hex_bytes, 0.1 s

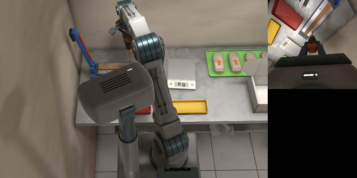R -62 1209 1047, 2 100 3, -73 -1 68, 31. Base. Camera 2315, -3 84 54, 100 3 0

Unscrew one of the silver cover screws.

8088017FB81181AAA2CDD800800800
